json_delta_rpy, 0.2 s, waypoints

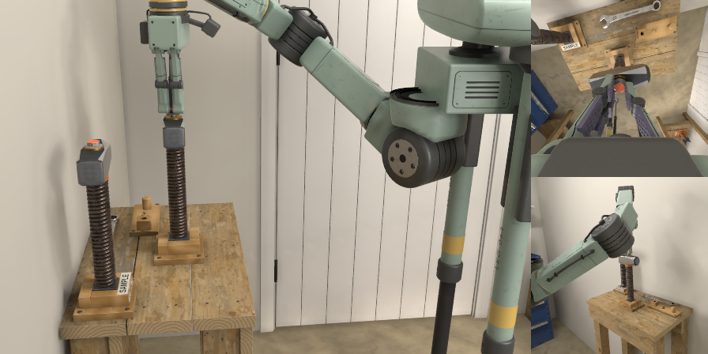R 670 -11 290, 0 0 -100, -12 -99 0, 16. Base. Camera 538 1085 536, -3 -94 -33, -100 3 0

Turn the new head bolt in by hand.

{"arm": {"position": {"x": 0.1, "y": 0.2, "z": 0.2}, "rotation": {"roll": 0.0, "pitch": 0.0, "yaw": -27.7}, "grip": 0.00}, "base": {"forward": 0.0, "left": 0.2, "turn_left": 0.0}}
